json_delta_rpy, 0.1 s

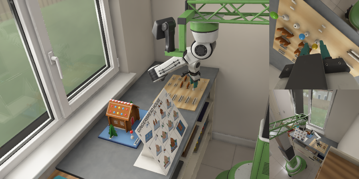R 484 -383 60, 7 -28 -96, -70 67 -25, 38. Base. Camera 37 1234 1052, 45 -73 -52, -88 -46 -11

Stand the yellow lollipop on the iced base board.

{"arm": {"grip": 0.00}}
